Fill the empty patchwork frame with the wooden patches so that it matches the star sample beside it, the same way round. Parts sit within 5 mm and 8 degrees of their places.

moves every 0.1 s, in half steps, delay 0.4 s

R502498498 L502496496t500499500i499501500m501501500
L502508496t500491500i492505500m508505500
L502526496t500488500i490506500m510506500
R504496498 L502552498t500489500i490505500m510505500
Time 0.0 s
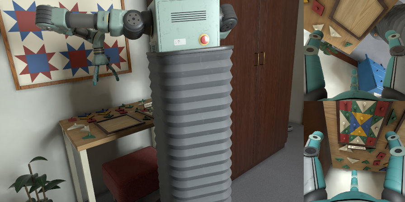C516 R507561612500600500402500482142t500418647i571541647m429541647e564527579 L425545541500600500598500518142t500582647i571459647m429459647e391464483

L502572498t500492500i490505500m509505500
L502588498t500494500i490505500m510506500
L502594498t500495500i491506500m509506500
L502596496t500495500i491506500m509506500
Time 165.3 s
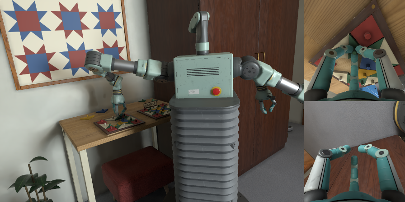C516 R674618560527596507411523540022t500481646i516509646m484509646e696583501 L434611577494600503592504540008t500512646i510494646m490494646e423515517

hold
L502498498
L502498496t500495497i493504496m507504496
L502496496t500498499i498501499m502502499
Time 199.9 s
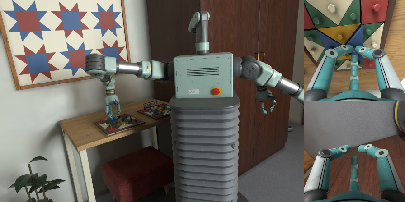C516 R674618560527596507411523540022t500481646i516509646m484509646e696583501 L429607553497600499446497416007t500511646i510495646m489494646e432519489

hold
hold
hold
Lt500494497i492504495m509504495
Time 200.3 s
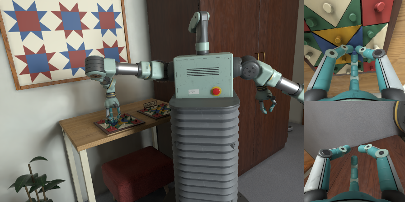C516 R674618560527596507411523540022t500481646i516509646m484509646e696583501 L429611553497600499445497416007t500511646i510495646m489494646e431521490

L500496498t500498499i497501499m503501499
Lt500501500i501500500m499500500
Lt500502500i502499500m498499500
Lt500503500i503499500m497499500
Lt500504500i503498500m497498500
Lt500505500i504497500m497498500
Lm498498500
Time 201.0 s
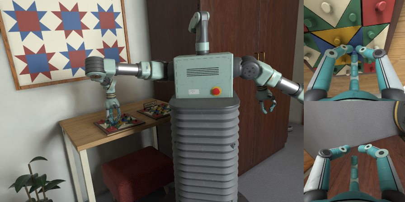C516 R674618560527596507411523540022t500481646i516509646m484509646e696583501 L429612553497600499445497416010t500513647i511494647m488493647e430521490

hold
hold
hold
L500476498
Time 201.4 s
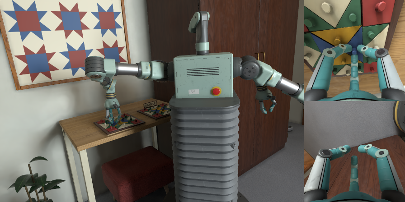C516 R674618560527596507411523540022t500481646i516509646m484509646e696583501 L429612553497600499445497416018t500517646i514492647m485492647e430521490

L500454492
L496428472
L493420452500500498500
L493438456e543432467
Le530422500
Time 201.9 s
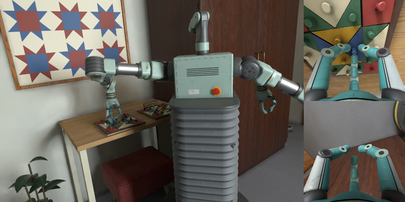C516 R674618560527596507411523540022t500481646i516509646m484509646e696583501 L429611553497600499445497416021t500519646i516491647m484491647e431521490

L498488490e517414534
Le513412552
Le513414560
Le513418566
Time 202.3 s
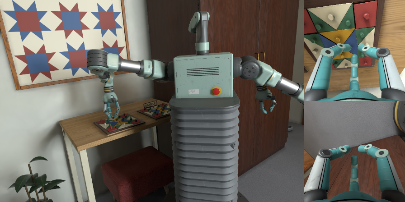C516 R674618560527596507411523540022t500481646i516509646m484509646e696583501 L428599547498600499445498416021t500519646i516491647m484491647e437512484

Le515422572
Le515428578
Le517434582
Le517440584
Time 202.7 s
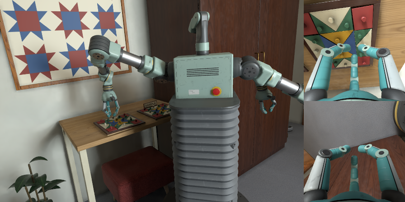C516 R674618560527596507411523540022t500481646i516509646m484509646e696583501 L428598546498600499445498416021t500519646i516491647m484491647e439498491

Le517448584
Le517456582
Le515464580
Le515470576
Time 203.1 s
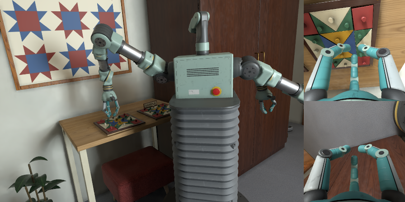C516 R674618560527596507411523540022t500481646i516509646m484509646e696583501 L428598546498600499445498416021t500519646i516491647m484491647e442485504

Le513476570
Le511482562
Le511488554
Le509490546
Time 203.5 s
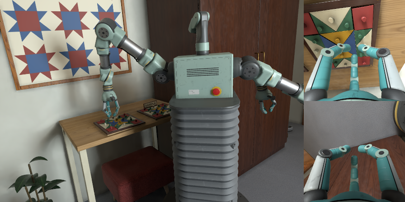C516 R674618560527596507411523540022t500481646i516509646m484509646e696583501 L428598546498600499445498416021t500519646i516491647m484491647e445477518

Le507494542
Le507494536
Le505496534
Le506498530
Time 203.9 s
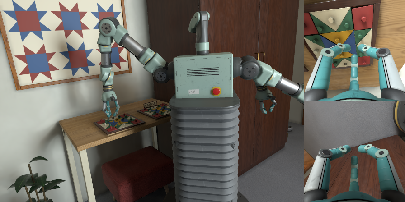C516 R674618560527596507411523540022t500481646i516509646m484509646e696583501 L428598546498600499445498416021t500519646i516491647m484491647e447473531

Le506498528
Le506498526
Le504500524
Le504500522
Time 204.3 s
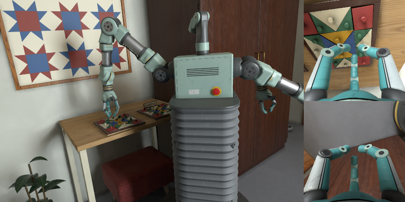C516 R674618560527596507411523540022t500481646i516509646m484509646e696583501 L428598546498600499445498416021t500519646i516491647m484491647e448473535

Lt500502500i502498500m498499500e504500522
L498492490t500511500i510494500m491494500
L496482478t500515500i513493500m487493500
L494474468
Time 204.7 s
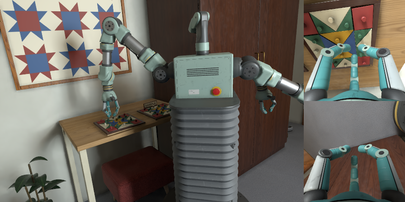C516 R674618560527596507411523540022t500481646i516509646m484509646e696583501 L428598546498600499445498416021t500519646i516491647m484491647e449472541

L495470464t500505500i506497500
L493470464502500498500
L495470464e518484484
L495472464500500498500e522486518
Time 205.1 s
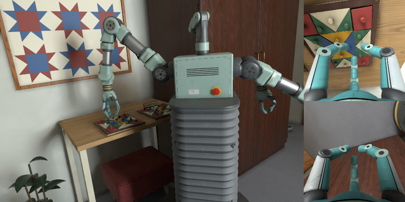C516 R674618560527596507411523540022t500481646i516509646m484509646e696583501 L427597544498600499445498416044t500531647i526485647m474485647e450471540

L495470462e523488558
L493470464e521494570
L489466464e519496562
L489468462502502500500e513500546
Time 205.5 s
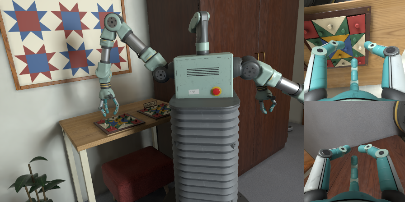C516 R674618560527596507411523540022t500481646i516509646m484509646e696583501 L426593539498600500445499416052t500534647i529483647m471483647e453469536

L491468460e511500534
L493466458e510500528
L489450442e510498524
L485434422500500498500e508498516
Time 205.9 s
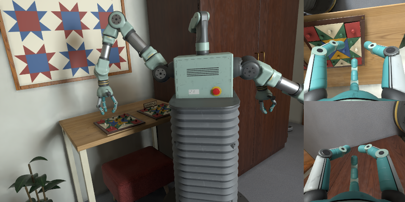C516 R674618560527596507411523540022t500481646i516509646m484509646e696583501 L426588533499600499446498416052t500534647i529483647m470483647e456467545

L485432420e506498506
L489444434e502498498
L493466460e502500498
L496482480
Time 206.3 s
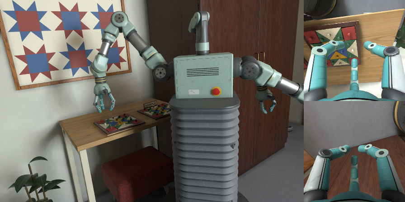C516 R674618560527596507411523540022t500481646i516509646m484509646e696583501 L424582526499600500445499416052t500534647i529483647m470483647e458467550

hold
hold
hold
hold
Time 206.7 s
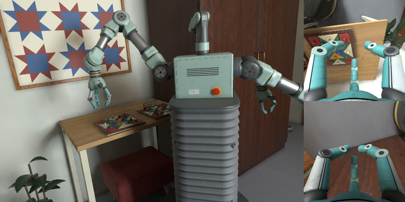C516 R674618560527596507411523540022t500481646i516509646m484509646e696583501 L422572515500600500445500416052t500534647i529483647m470483647e459466550

hold
hold
hold
hold
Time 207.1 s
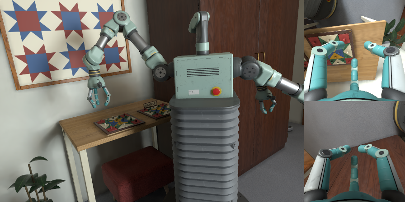C516 R674618560527596507411523540022t500481646i516509646m484509646e696583501 L422572514500600500445500416052t500534647i529483647m470483647e459466550

hold
hold
hold
hold
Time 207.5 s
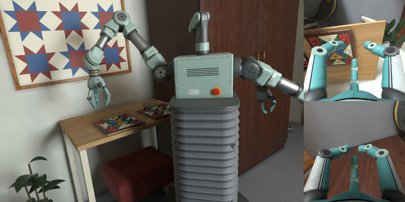C516 R674618560527596507411523540022t500481646i516509646m484509646e696583501 L422572514500600500445500416052t500534647i529483647m470483647e459466550

hold
hold
hold
hold
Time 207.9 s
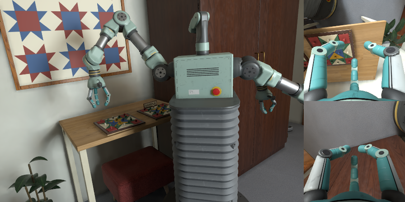C516 R674618560527596507411523540022t500481646i516509646m484509646e696583501 L422572514500600500445500416052t500534647i529483647m470483647e459466550

done
